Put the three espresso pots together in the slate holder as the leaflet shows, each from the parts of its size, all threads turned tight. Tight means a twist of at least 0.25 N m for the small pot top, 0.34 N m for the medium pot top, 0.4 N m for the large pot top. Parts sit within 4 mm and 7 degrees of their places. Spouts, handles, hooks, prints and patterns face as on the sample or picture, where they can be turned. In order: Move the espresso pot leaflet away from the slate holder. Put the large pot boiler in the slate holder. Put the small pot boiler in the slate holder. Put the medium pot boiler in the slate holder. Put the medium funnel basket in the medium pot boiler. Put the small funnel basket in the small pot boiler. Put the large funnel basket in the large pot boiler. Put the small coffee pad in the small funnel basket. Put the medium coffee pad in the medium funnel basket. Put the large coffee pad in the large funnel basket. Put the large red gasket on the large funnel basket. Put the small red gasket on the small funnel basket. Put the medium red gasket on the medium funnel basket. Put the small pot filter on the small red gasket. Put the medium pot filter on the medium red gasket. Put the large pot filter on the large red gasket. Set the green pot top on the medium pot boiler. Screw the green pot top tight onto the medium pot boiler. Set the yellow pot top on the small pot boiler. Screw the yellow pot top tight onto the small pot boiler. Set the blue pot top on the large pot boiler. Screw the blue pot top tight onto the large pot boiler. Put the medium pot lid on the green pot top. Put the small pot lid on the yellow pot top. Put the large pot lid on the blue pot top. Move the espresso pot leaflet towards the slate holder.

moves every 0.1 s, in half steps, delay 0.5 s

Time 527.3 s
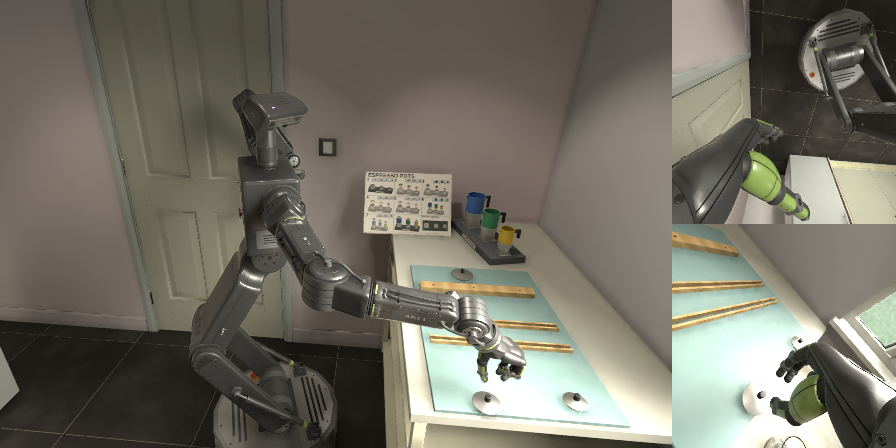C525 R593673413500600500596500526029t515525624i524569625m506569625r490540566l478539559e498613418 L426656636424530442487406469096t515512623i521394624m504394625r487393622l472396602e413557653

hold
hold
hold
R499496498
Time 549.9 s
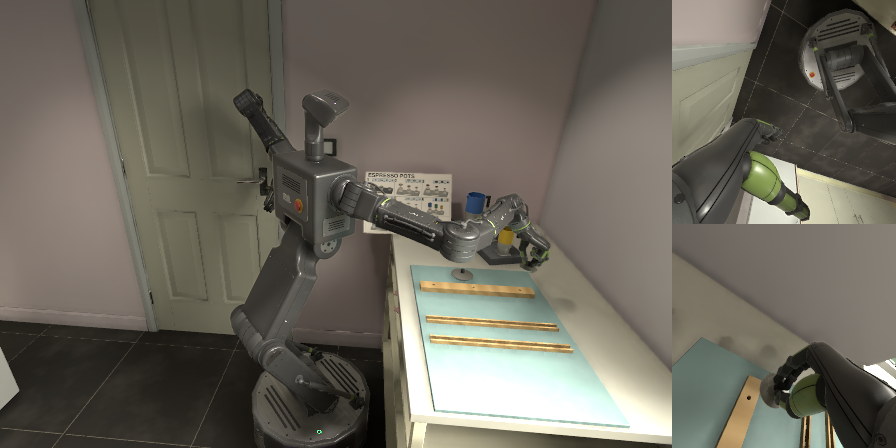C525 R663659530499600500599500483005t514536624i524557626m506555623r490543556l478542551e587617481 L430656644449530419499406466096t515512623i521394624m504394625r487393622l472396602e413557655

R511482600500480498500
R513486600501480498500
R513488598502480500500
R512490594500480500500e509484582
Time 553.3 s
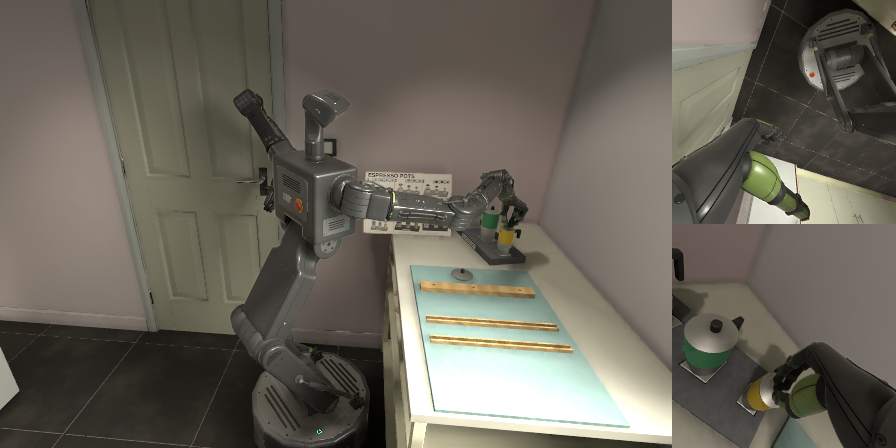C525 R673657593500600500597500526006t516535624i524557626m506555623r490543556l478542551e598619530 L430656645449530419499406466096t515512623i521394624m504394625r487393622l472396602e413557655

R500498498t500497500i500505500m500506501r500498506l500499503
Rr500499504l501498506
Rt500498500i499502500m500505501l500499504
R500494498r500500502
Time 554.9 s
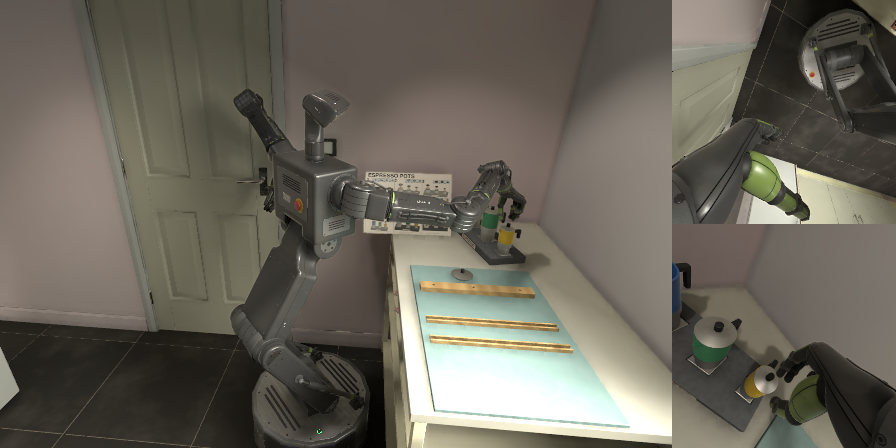C525 R664649587500600500597500526029t515525624i523569626m506569625r490541565l479540559e598618515 L430656645449530419499406466096t515512623i521394624m504394625r487393622l472396602e413557655

R429548448
R429548448
R431548448
R434546451
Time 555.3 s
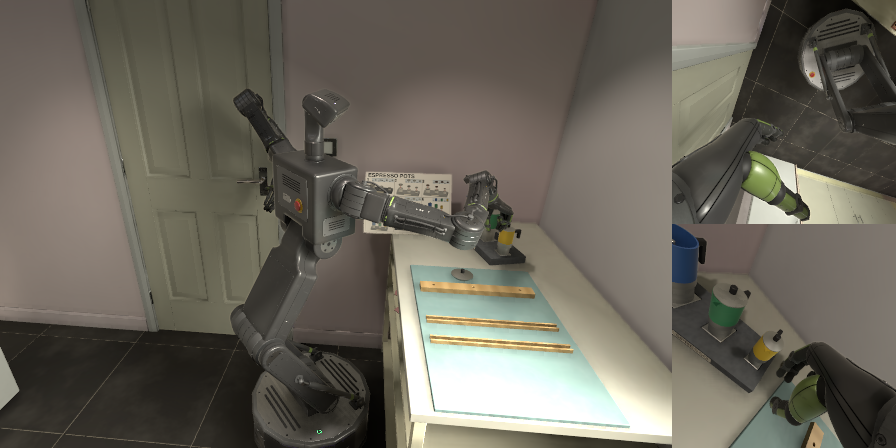C525 R648657575501600500597499526029t515525624i523569626m506569625r490540566l479540559e593623497 L430656644449530419499406466096t515512623i521394624m504394625r487393622l472396602e413557655

R439542456
R454532466
R472520478
R487508489
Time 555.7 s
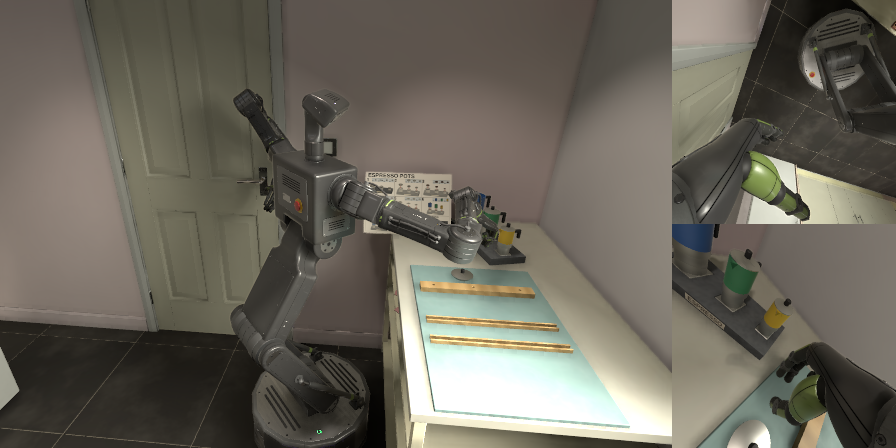C525 R632668564500600500597499526029t515525624i523569626m506569625r490540566l479540559e586623482 L430656644449530419499406466096t515512623i521394624m504394625r487393622l472396602e413557655

R497502497498500500500
hold
hold
hold
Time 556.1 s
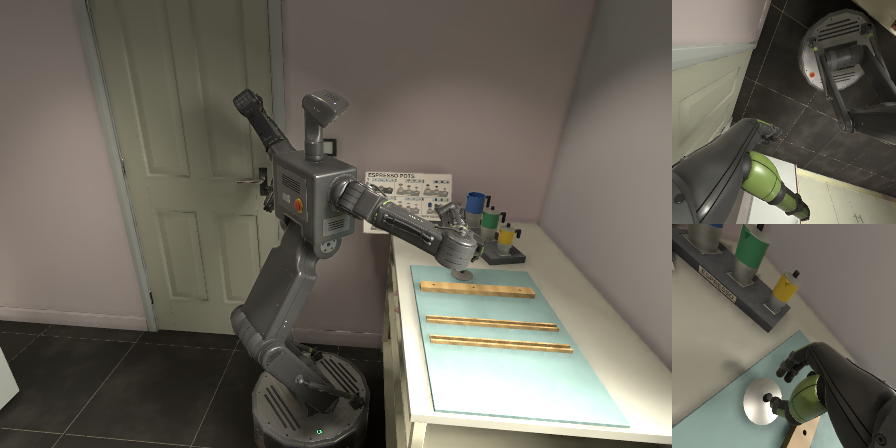C525 R621676555500600500597500526029t515525624i523569626m506569625r490540566l479540559e580621473 L430656644449530419499406466096t515512623i521394624m504394625r487393622l472396602e413557655

hold
R500498502
hold
hold
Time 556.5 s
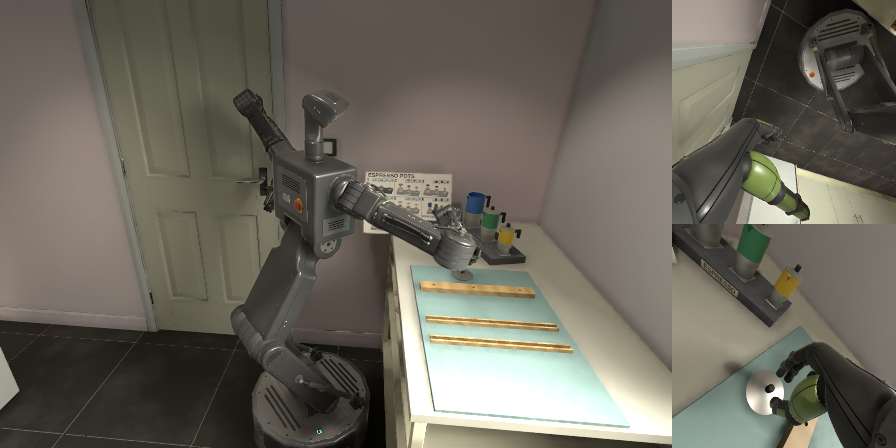C525 R620677554500600500597500526029t515525624i523569626m506569625r490540566l479540559e580621473 L430656644449530419499406466096t515512623i521394624m504394625r487393622l472396602e413557655

R500498500
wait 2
R502512500
R504526499i500499500e502498501
R501530498t500505499i500496499m500498499r500500499e502498501
R501524498t500504500i500494500m500496500r500500501e500504502
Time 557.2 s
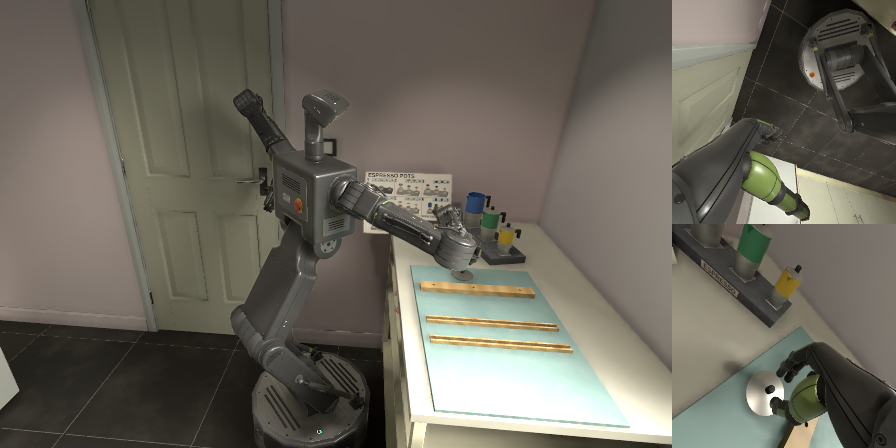C525 R620677555500600500597500526029t515525624i523569626m506569625r490540566l479540559e580621473 L430656644449530419499406466096t515512623i521394624m504394625r487393622l472396602e413557655

R500524500t500504500r500500501e500508502
R500520500t500502501i500496500m500497501e499512502
R500512500t500503500i500494499m500496500e500504500
Rt500504500i500494500m500495500
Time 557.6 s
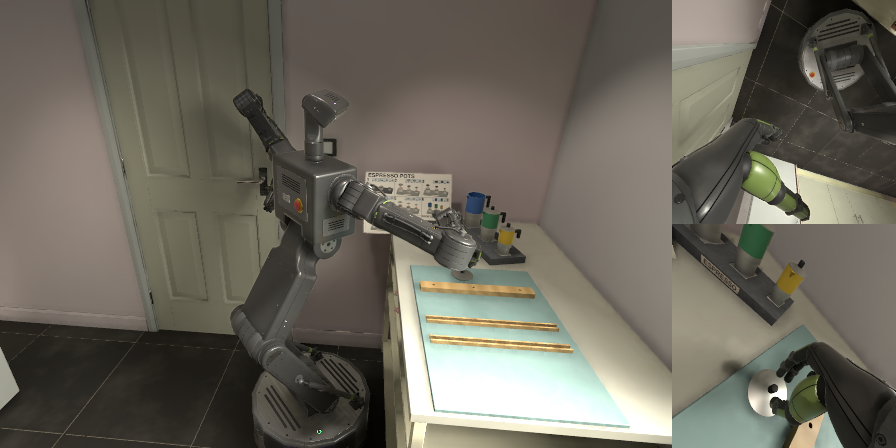C525 R621682555500600500597500526027t515526624i523568625m506569625r490540566l479540559e581621474 L430656644449530419499406466096t515512623i521394624m504394625r487393622l472396602e413557655

Rt500505500m500495500
Ri500497500m500495500
Rt500501500i500499500m500498500
Rt500505498i500496499m500499499r500500499
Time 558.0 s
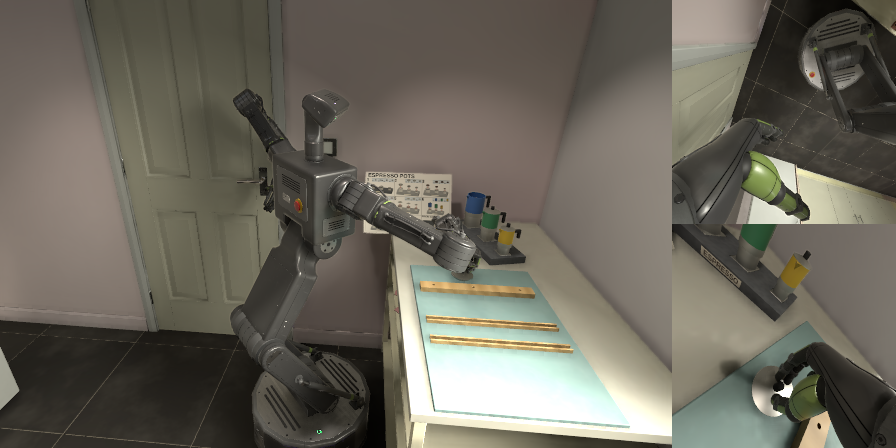C525 R621686555500600500597500526017t515530624i523561625m506564625r490540567l479540559e581623474 L430656644449530419499406466096t515512623i521394624m504394625r487393622l472396602e413557655

R500498498t501510496i499494498m500497498r500500497l500500498
R501484498t501514495i499492497m500496497
R505466497500502500500r500500497l501500497
R520452489500506500500t502507499m500499500r500500497
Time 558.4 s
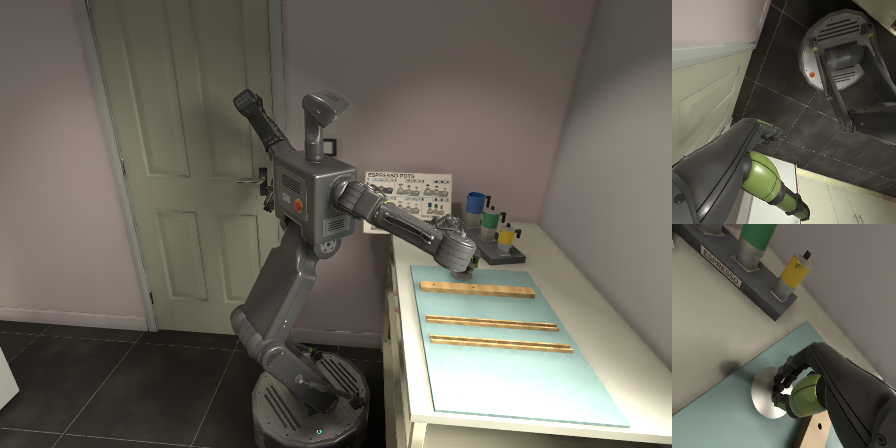C525 R621686555500600500597500526010t515533625i524558626m506558625r490540567l479540559e581623474 L430656644449530419499406466096t515512623i521394624m504394625r487393622l472396602e413557655

R536444480500510500500t503506499r500500497l501501498
R554442470500514500500r500500497l500500498
R567446462500518500500r500500497l500500498
R572448457500520500500
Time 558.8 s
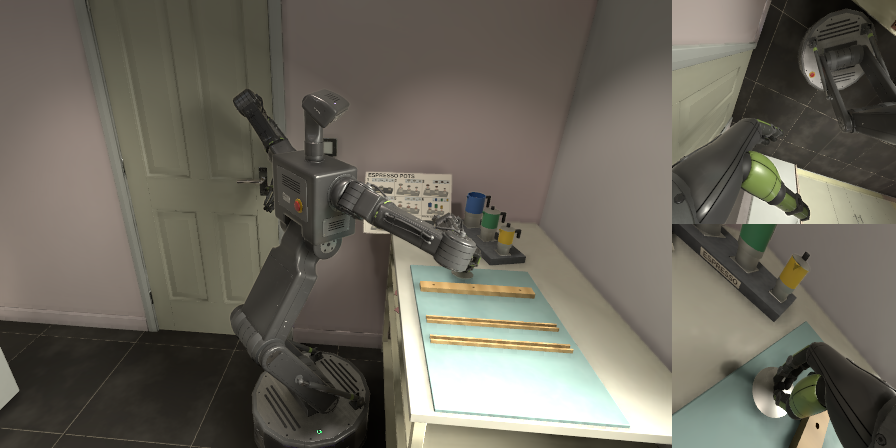C525 R621682554500600500597500525005t514537623i525557626m506556623r490540564l479540557e581621474 L430656644449530419499406466096t515512623i521394624m504394625r487393622l472396602e413557655

R572448457500520500500t503507498r500501497l500501498
R574448458500520498500
R573448461500520498500
R572448459500520500500t504507498r499501499l500501499
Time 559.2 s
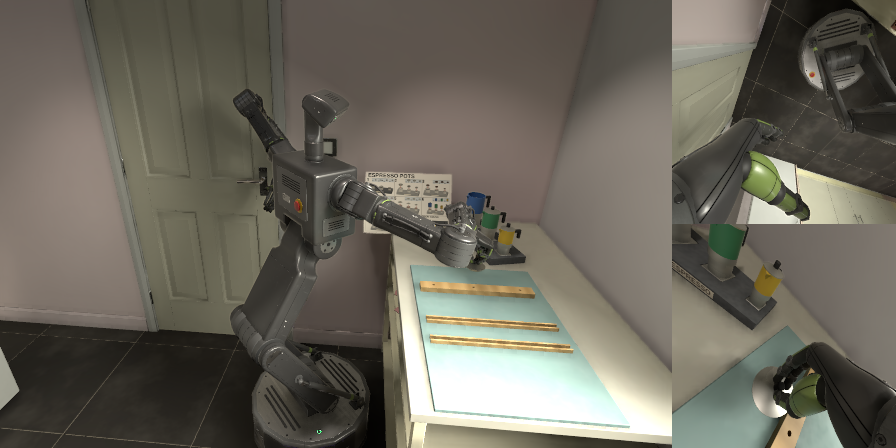C525 R632671548500600500599500515005t514536624i525557625m506556624r490540560l479540554e580618472 L430656644449530419499406466096t515512623i521394624m504394625r487393622l472396602e413557655

R572446459500518500500
R572448459500518498500
R572448459500520498500t503508497i497492497r500502499l500500499
R566450460500520498500t503510497m500498499
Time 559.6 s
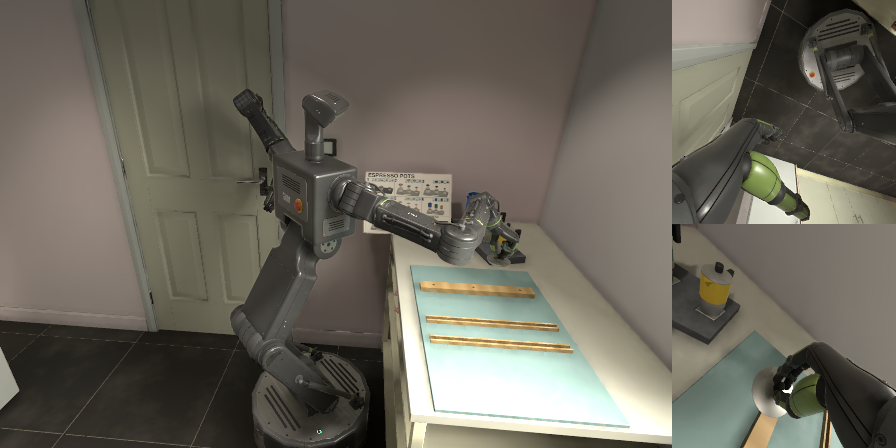C525 R648660538500600500600500500005t514536624i525557625m506556624r490541557l479541552e582616474 L430656644449530419499406466096t515512623i521394624m504394625r487393622l472396602e413557655

R559454464500518498500t503508497m500499499
R545466474498514499500t503509497i498491497
R529478484498508499500t503508498i499492497
R512488491500504498500t503509497i499491497
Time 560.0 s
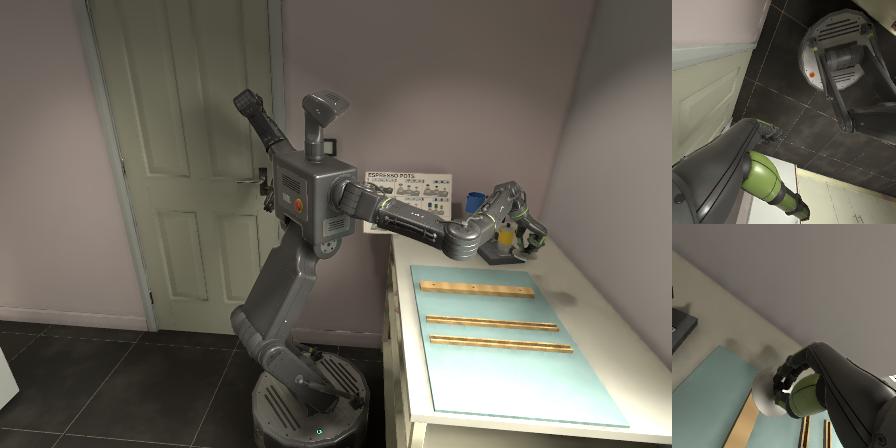C525 R665648529499600500599501485005t515536624i524557625m506556624r490542557l478542551e586616480 L430656644449530419499406466096t515512623i521394624m504394625r487393622l472396602e413557655

Rt503507498i498492497
R498496499
hold
hold
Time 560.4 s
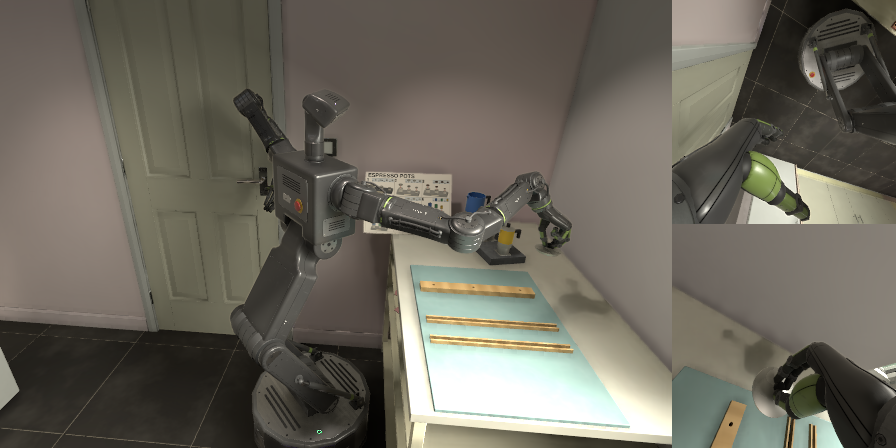C525 R675641523500600500597500475005t515536624i524557626m506555623r490543556l478542551e591614487 L430656644449530419499406466096t515512623i521394624m504394625r487393622l472396602e413557655

hold
hold
R496498501
hold
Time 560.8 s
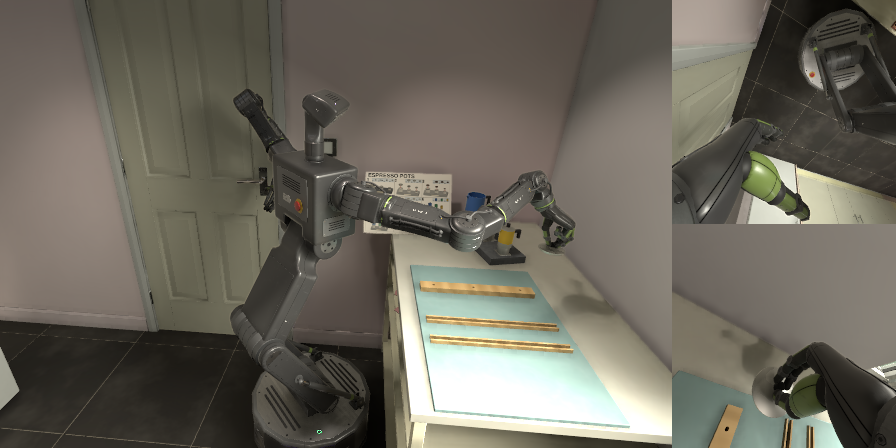C525 R675641523500600500597500474006t515536624i523557626m506555623r490543556l478542551e591614487 L430656644449530419499406466096t515512623i521394624m504394625r487393622l472396602e413557655

hold
hold
Rm500500501 B501501503
B504505513
B508511528
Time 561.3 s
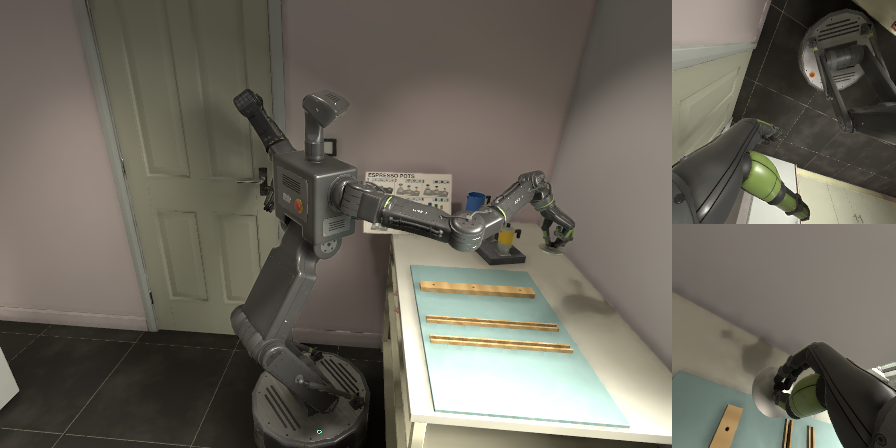C525 R675641523500600500597500474006t516536624i523557626m506555623r490543556l478542551e591614487 L430656644449530419499406466096t515512623i521394624m504394625r487393622l472396602e413557655

B511516543
B514520554
B517524562
B519527568
B519528572
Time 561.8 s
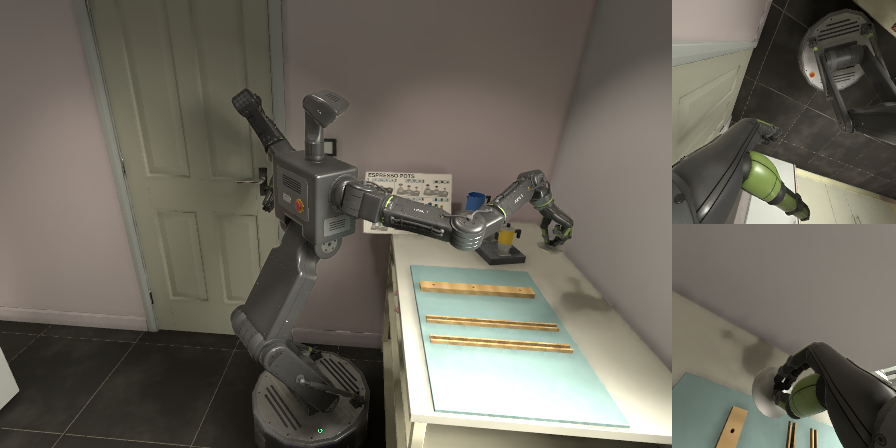C525 R677641532500600501598500478006t516536624i523557626m506556624r490543556l478542551e594614495 L427655644452530418500406466096t515512623i521394624m504394625r487393622l472396602e409557655

B518527572
B517526568
B516523561
B514520551
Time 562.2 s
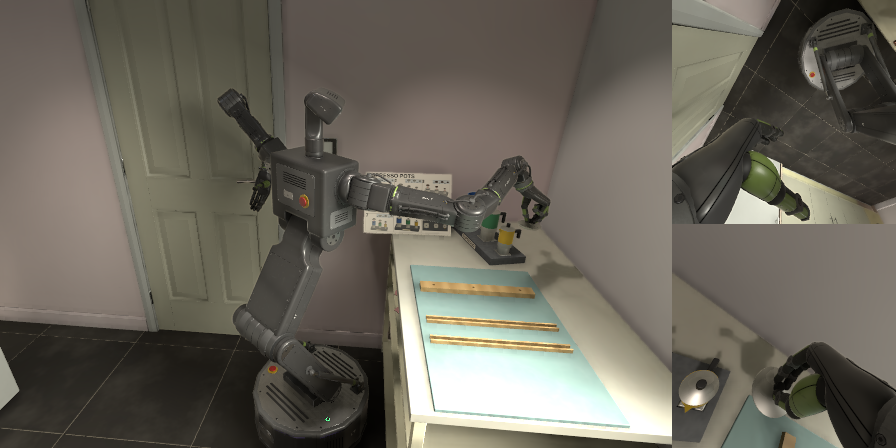C525 R678641583500600500600500497006t516536624i523557626m506556624r490543556l478542551e604614529 L412656646468530410506406467096t515512623i521394624m504394625r487393622l472396602e393557653

B511515540
Rt502507498i499492497m500499499 B507510527
B503504512
hold
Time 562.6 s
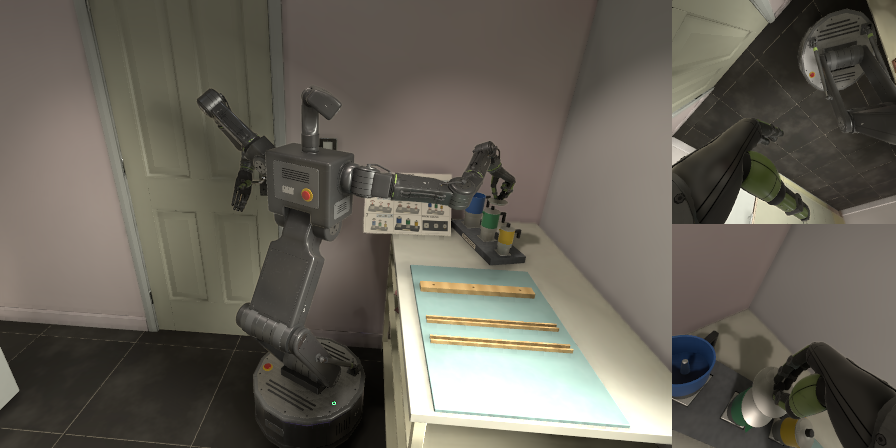C525 R669641638500600500598500518006t516536624i523557626m506556624r490543556l478542551e607614569 L395656644488530405513406469096t515512623i521394624m504394625r487393622l472396602e375557646

hold
hold
hold
hold
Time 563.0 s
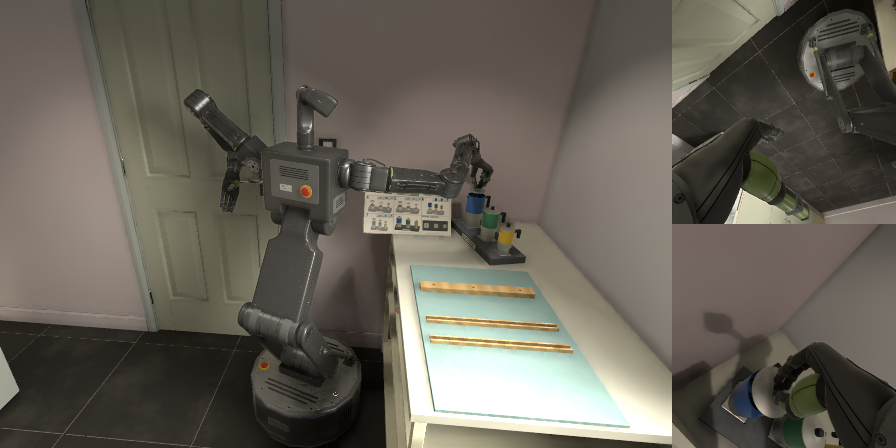C525 R661640661501600499596500526006t516535624i524557625m506555624r490543556l478542551e606614586 L388656643496530405516406470096t515512623i521394624m504394625r487393622l472396602e368557642

hold
hold
hold
R501508498
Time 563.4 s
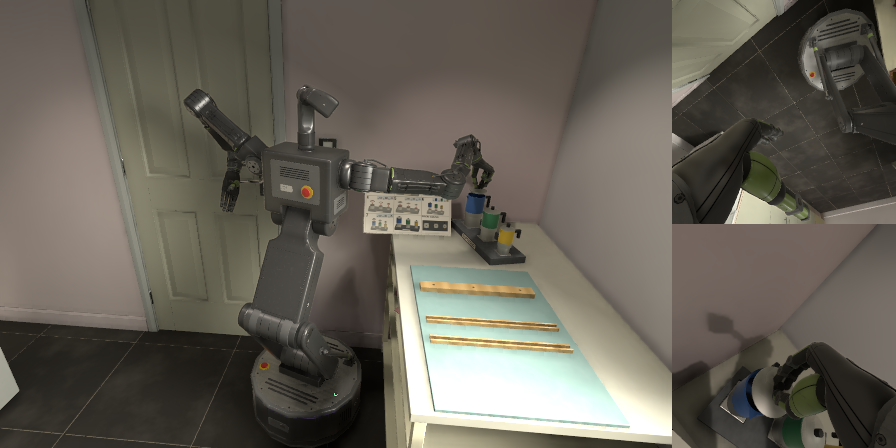C525 R662641659500600500597500526006t516535624i524557625m506555624r490543556l478542551e606614586 L389656642496530405516406470096t515512623i521394624m504394625r487393622l472396602e368557643

R502518501
R502520501
R499518502
R498516499
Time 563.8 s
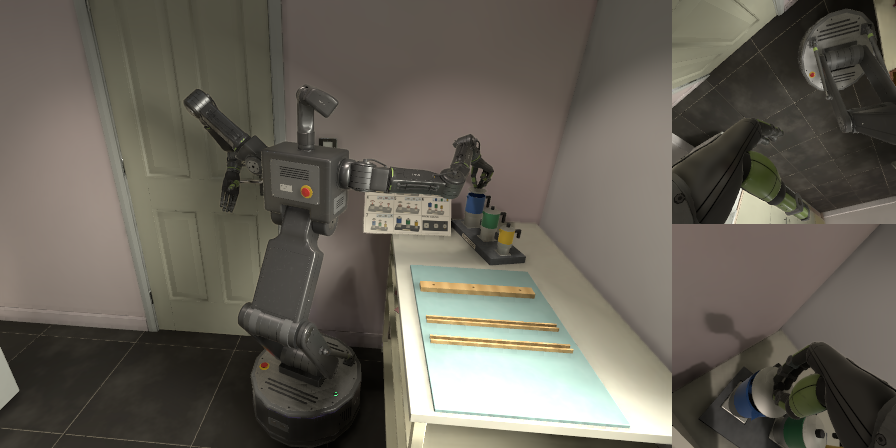C525 R662641659500600500597500526006t516535624i524557625m506555624r490543556l478542551e606614586 L389656642496530405516406470096t515512623i521394624m504394625r487393622l472396602e368557643

R499512498
R499506498
hold
Rt502509498i498492497m500498499
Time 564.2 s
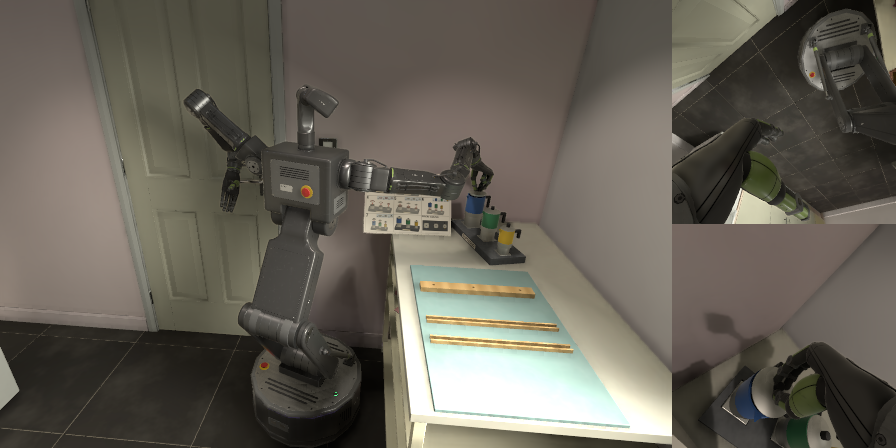C525 R662645660500600500597500526006t516535624i524557625m506555624r490543556l478542551e606616586 L389656642496530405516406470096t515512623i521394624m504394625r487393622l472396602e368557643

Rt502510497i498491497
Rt501508498i498493498
Rt501503499i500498499m500499500
Rt500499500i500501500m500502500
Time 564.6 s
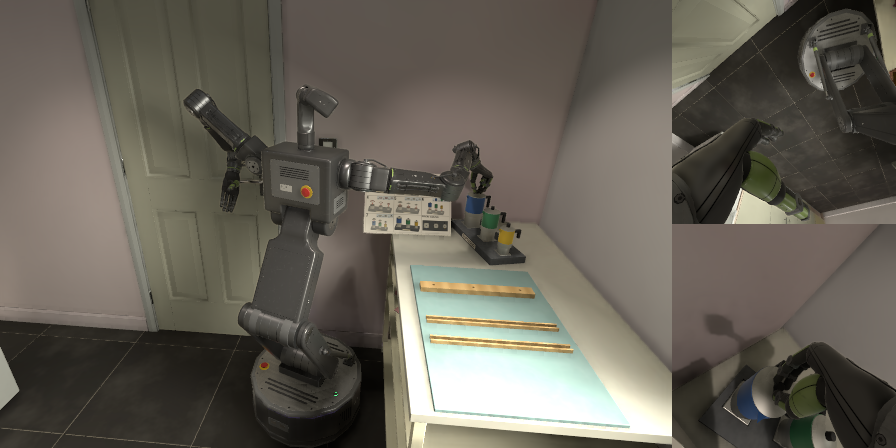C525 R662647660501600500597499526006t515535624i524557625m506555623r490543556l478542551e606616585 L389656642496530405516406470096t515512623i521394624m504394625r487393622l472396602e368557643

Rt500497500i500504500m500504500
Rt500495500i500506500m500506500
Rt500495500i500508500m500507501r500498504l500499504
Rt500497500i500508500r500499503l500499503
Ri500507500m500503501r500498507l501498505
Rt500497500i500507500m500504501l500500503
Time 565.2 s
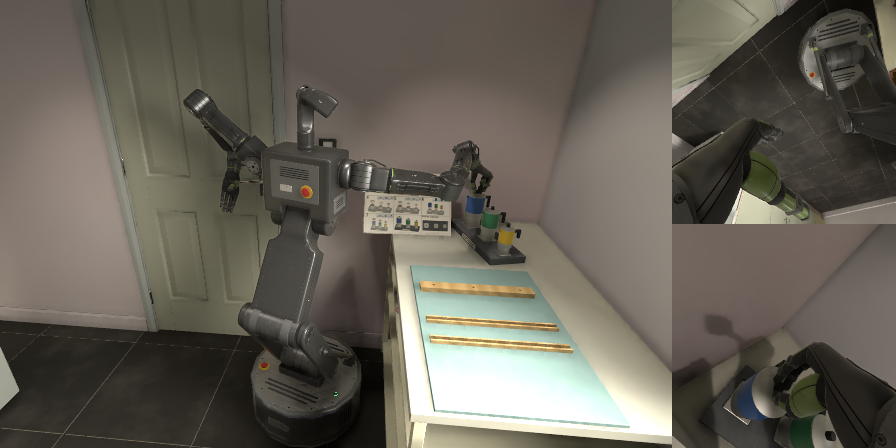C525 R662647660501600500597499526008t515534624i524557625m506556623r490543556l478542551e606616585 L389656642496530405516406470096t515512623i521394624m504394625r487393622l472396602e368557643

R500496500t500496500i500503500r500500504l500501503
R500492500i500499501m500503501r500500502l500500502
R498480499r500500502
R498468499t500500501i500498500
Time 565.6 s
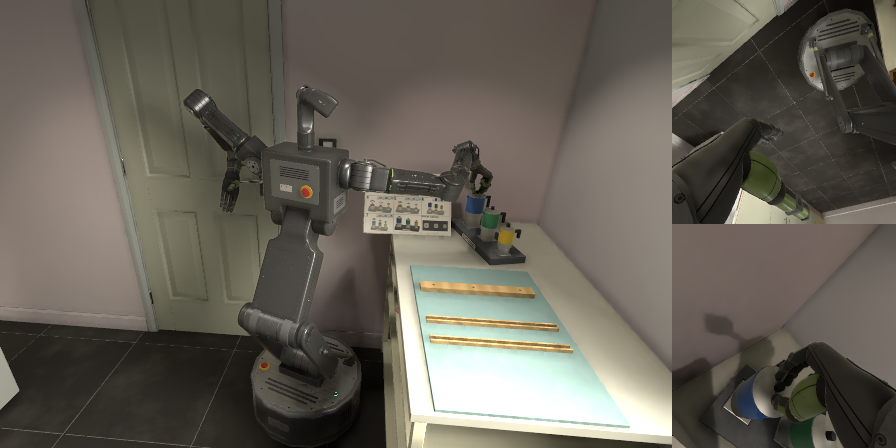C525 R662647659500600500597500526020t515529624i524565625m506563624r490542559l478541554e606616585 L389656642496530405516406470096t515512623i521394624m504394625r487393622l472396602e368557643

R498454499t500501500l501500501
R499448498r500500501
R499454498
R498466499l500499501
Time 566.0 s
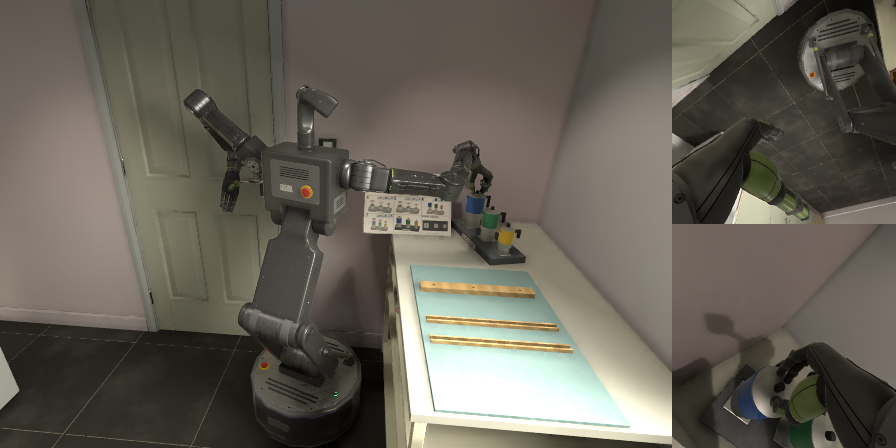C525 R662646660500600500597500526027t515526624i524569626m506567625r490541564l478540557e606616586 L389656642496530405516406470096t515512623i521394624m504394625r487393622l472396602e368557643

R498482499
hold
hold
hold
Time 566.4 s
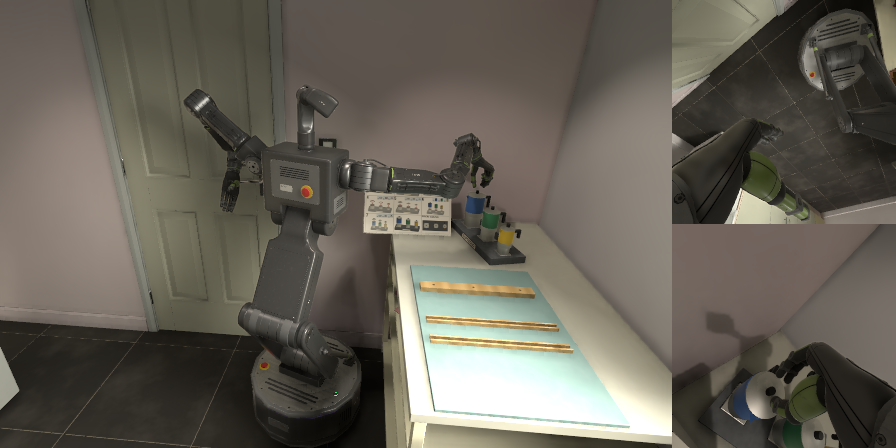C525 R662637660500600500597500526026t515526624i524567625m506567625r490541566l479540559e606613588 L389656642496530405516406470096t515512623i521394624m504394625r487393622l472396602e368557643

Re502488494
hold
Re502482492
Re503478490
hold
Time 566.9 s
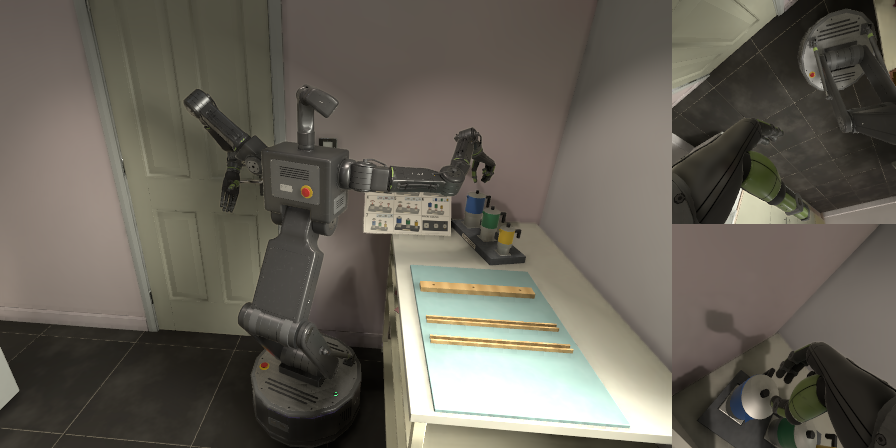C525 R662634660500600500597500526026t515527624i524567625m506567625r490540566l478539559e606612589 L389656642496530405516406470096t515512623i521394624m504394625r487393622l472396602e368557643

hold
R498494499t500498500i500502500m500502500
R498478499t500490500i500510500m500510500
R498460499i500509500
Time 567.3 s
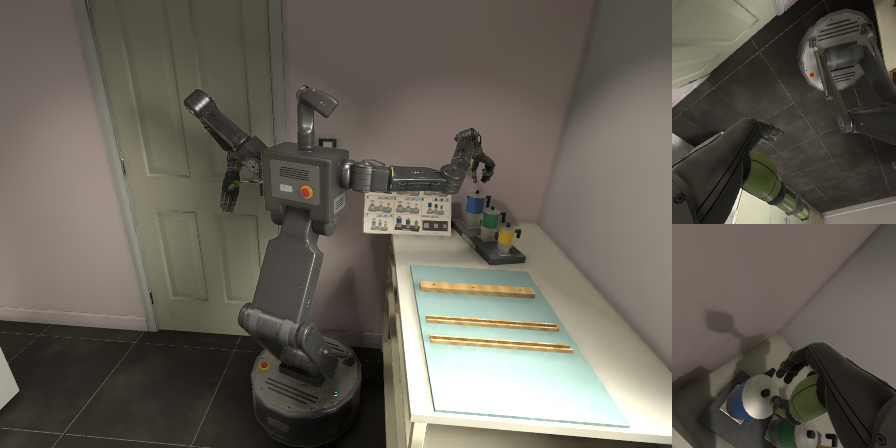C525 R662634660500600500597500526026t515527624i524567625m506567625r490540566l478539559e606608587 L389656642496530405516406470096t515512623i521394624m504394625r487393622l472396602e368557643

R498454499
R498456499
R499474498
R499490498
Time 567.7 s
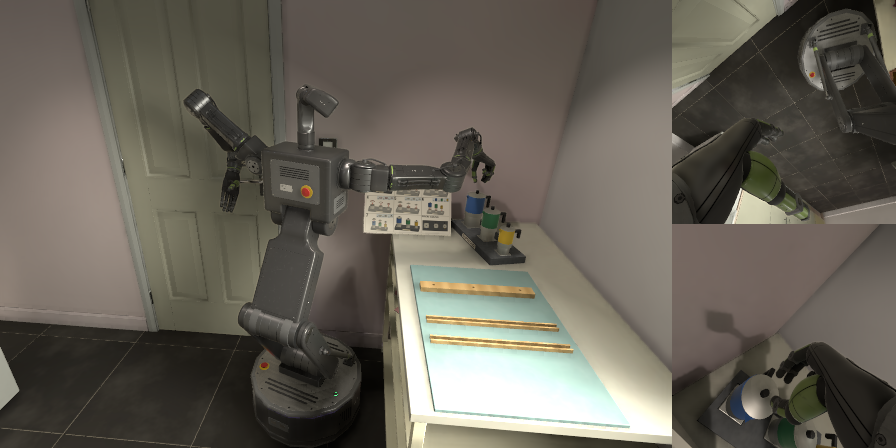C525 R662633659500600500597500526028t515525624i524569625m506568625r490540566l478539559e606607587 L389656642496530405516406470096t515512623i521394624m504394625r487393622l472396602e368557643

hold
hold
hold
B494505496
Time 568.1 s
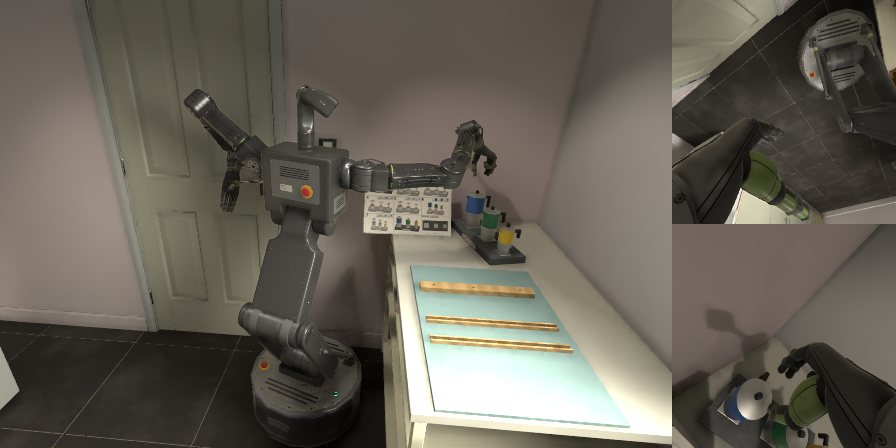C525 R662625660500600500597500526045t515517624i524577625m506577625r490540566l478539559e606605590 L389656642496530405516406470096t515512623i521394624m504394625r487393622l472396602e368557643

B484513490
B473522482
B464529477
B457535473
B455537471
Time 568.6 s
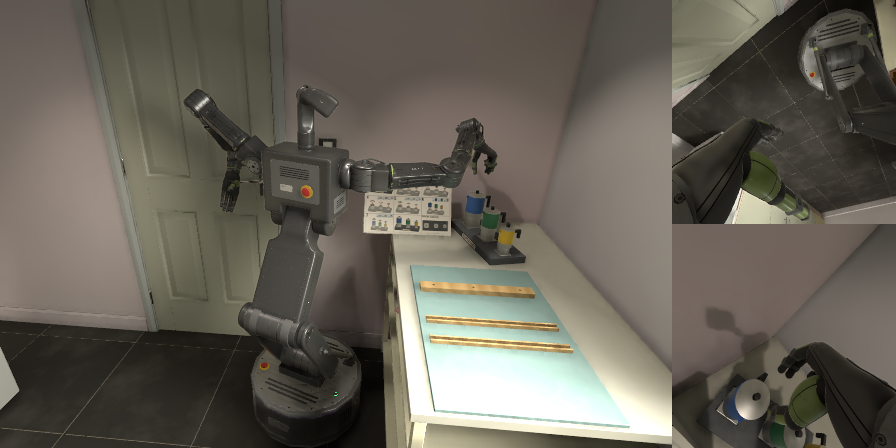C525 R662625659500600500597500526045t515517624i524577625m506577625r490540566l478539559e605605589 L389656642495530405516406470096t515512623i521394624m504394625r487393622l472396602e367557643

B456537471
B459534473
B465528477
B474521483
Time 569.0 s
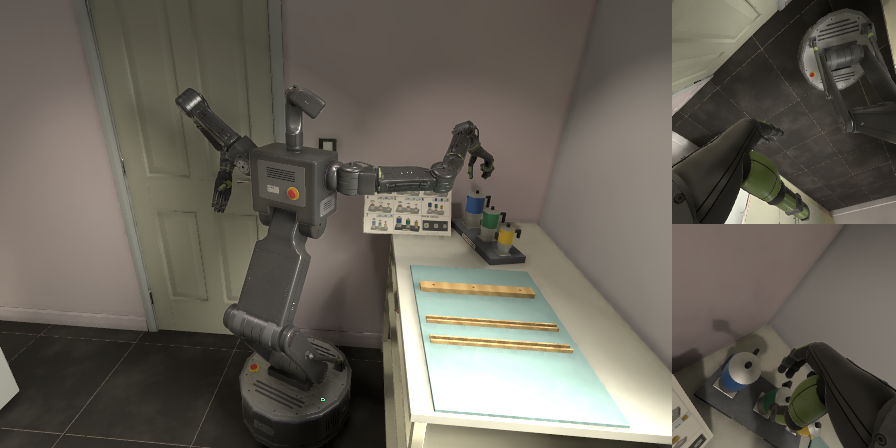C525 R648624637500600500598500519045t515517624i524577625m506577625r490540566l478539559e587605571 L374656639489530405514406469096t515512623i521394624m504394625r487393622l472396602e354557641

B484513490
R510506503
hold
hold
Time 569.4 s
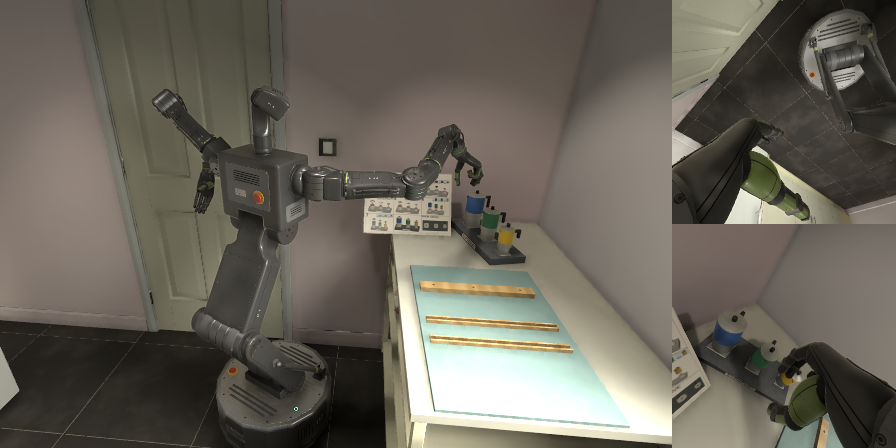C525 R628624613500600500599500511045t515517624i524577625m506577625r490540566l478539559e563605553 L356656637482530406511406468096t515512623i521394624m504394625r487393622l472396602e336557641

hold
hold
hold
hold
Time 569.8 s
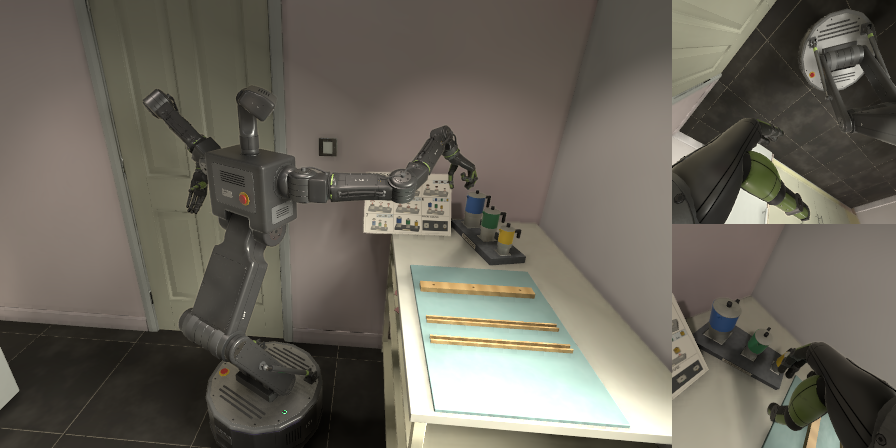C525 R624624608500600500600500509045t515517624i524577625m506577625r490540566l478539559e558605549 L352656637480530407510406468096t515512623i521394624m504394625r487393622l472396602e332557642

hold
hold
hold
R493498511500494500500
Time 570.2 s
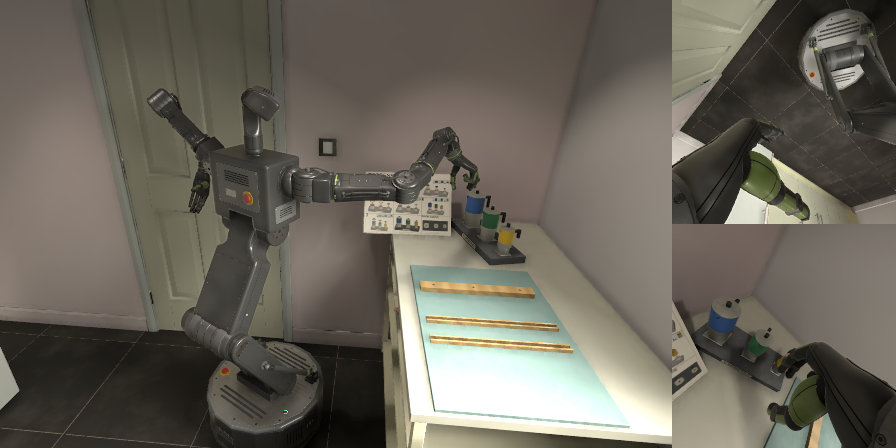C525 R625624608500600500600500509045t515517624i524577625m506577625r490540566l478539559e558605549 L353656637480530407510406468096t515512623i521394624m504394625r487393622l472396602e333557642

R484496522500486500500
R474496540500478500500
R466498553500472500500
R464500561500468500500
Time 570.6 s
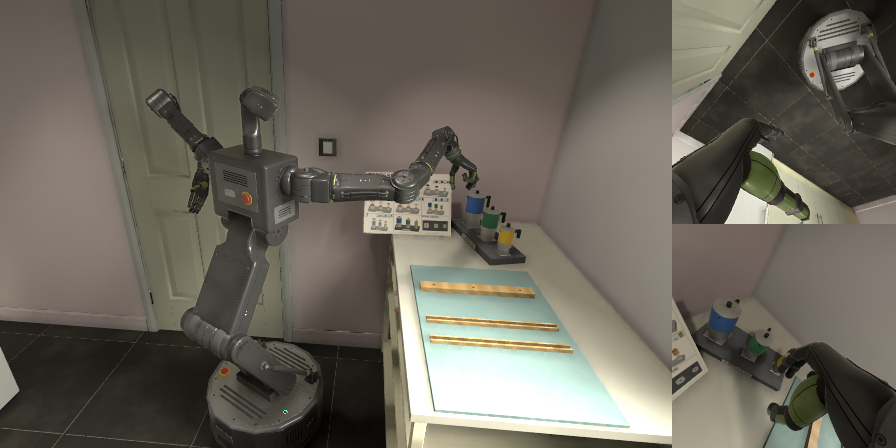C525 R625625608500600500600500509045t515517624i524577625m506577625r490540566l478539559e558605549 L353656637480530407510406468096t515512623i521394624m504394625r487393622l472396602e332557642

R463500565500466500500
R463498565500466500500
R461496564500464500500
R461496564502464500500
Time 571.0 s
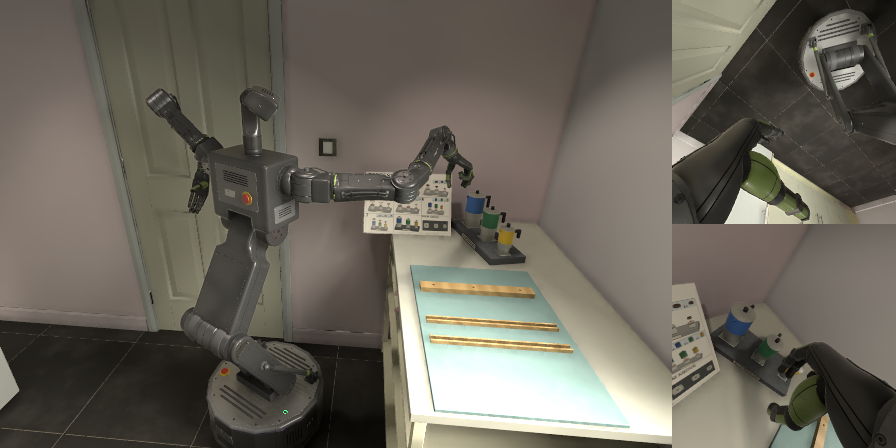C525 R620624616500600500597500525045t515517624i524577625m506577625r490540566l478539559e558605551 L353656637480530407510406468096t515512623i521394624m504394625r487393622l472396602e332557642

R461498564502466500500
R463498563500466500500e496494536
R463498563500466500500
R463498565502466500500
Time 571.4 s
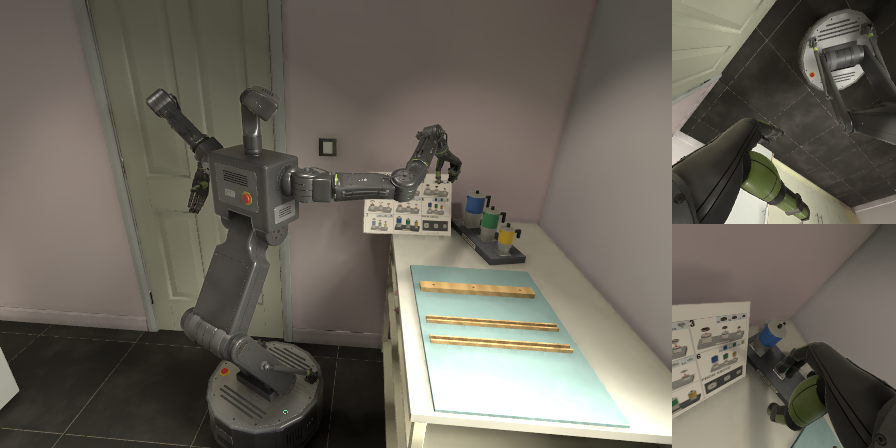C525 R613625631500600499587500549045t515517624i524577625m506577625r490540566l478539559e558606558 L353656637480530407510406468096t515512623i521394624m504394625r487393622l472396602e332557642

R461500564502464500500
R463498563500464498500
R463496563500466498500
R463496563502466500500
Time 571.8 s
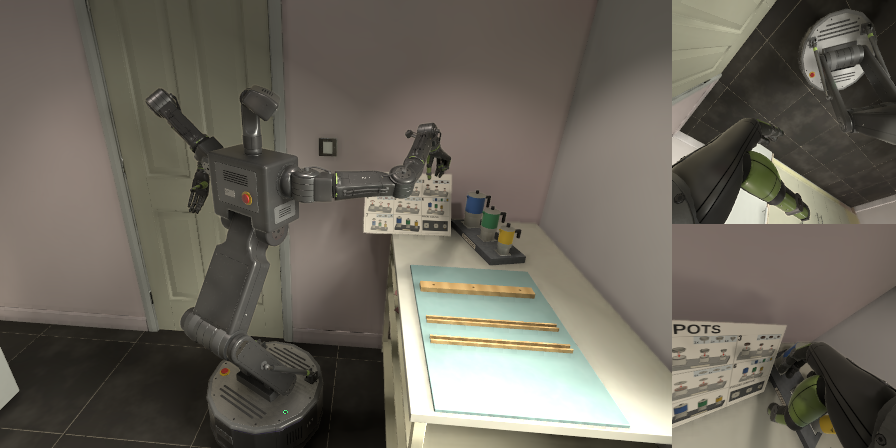C525 R605625646500600499571500571045t515517624i524577625m506577625r490540566l478539559e557605566 L353656637480530407510406468096t515512623i521394624m504394625r487393622l472396602e332557642

R463498563500466500500
R464500559500468500500
R466498555502470500500
R476498540502478500500
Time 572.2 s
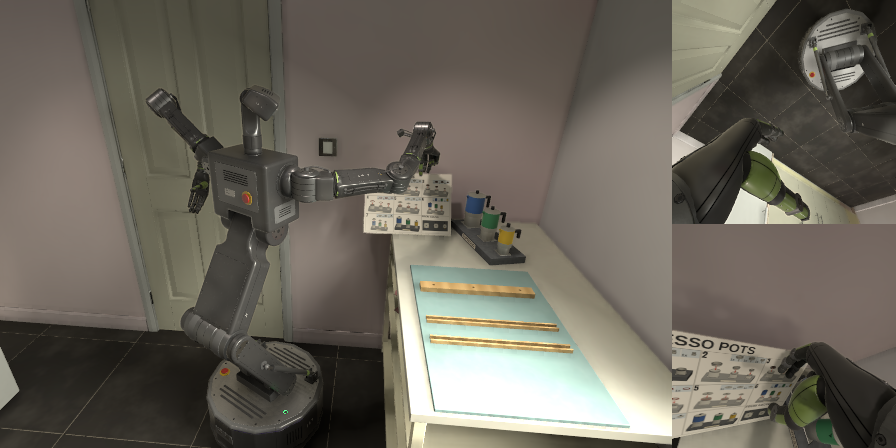C525 R597625661500600500549500587045t515517624i524577625m506577625r490540566l478539559e555605577 L353656637480530407510406468096t515512623i521394624m504394625r487393622l472396602e332557642

R483498524500486500500
R493498509500492500500
hold
hold
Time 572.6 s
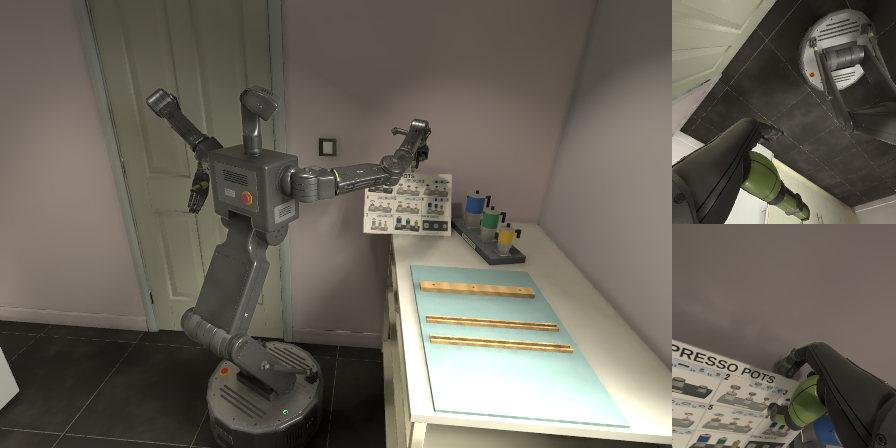C525 R589625674500600500526500597045t515517624i524577625m506577625r490540566l478539559e550603590 L353656637480530407510406468096t515512623i521394624m504394625r487393622l472396602e332557642

hold
hold
R500498496
R503498494
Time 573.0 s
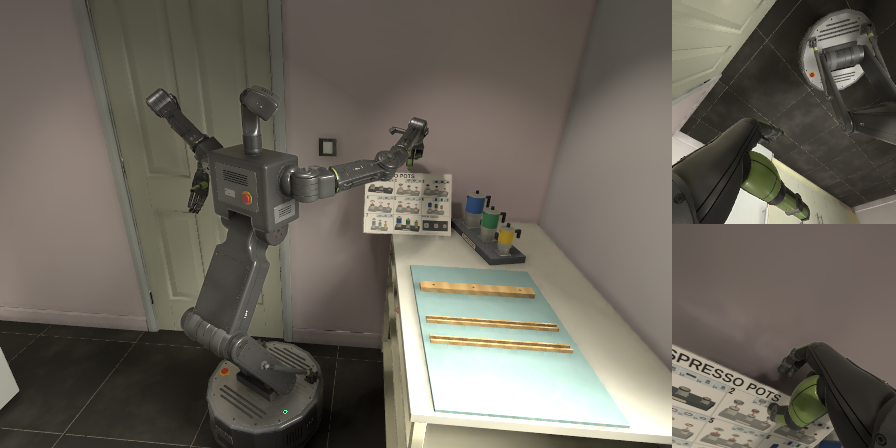C525 R587625678500600500519500598045t515517624i524577625m506577625r490540566l478539559e547601594 L352656637480530407510406468096t515512623i521394624m504394625r487393622l472396602e332557642

hold
hold
hold
R497510492t500512500i500488500m500488500
R495522487
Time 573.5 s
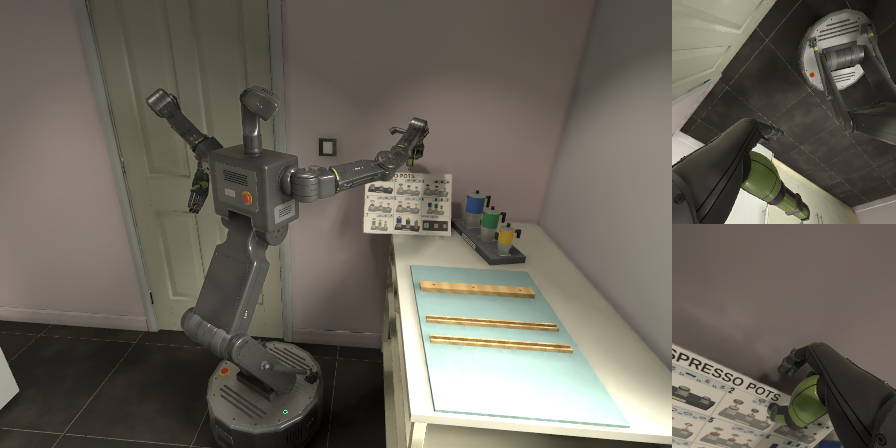C525 R587625678500600500519500598045t515517624i524577625m506577625r490540566l478539559e547601594 L352656637480530407510406468096t515512623i521394624m504394625r487393622l472396602e332557642

R497532488t500502500i500498500m500498500
R499534494t501506499i500498499m500498499r500500499l501500499
R498534498t500503500i500495500m500495500r500499500l501500500e507518489
R498528498t500503500i500496500m500495500
R500516496t500502500i500496500m500502500l500500501
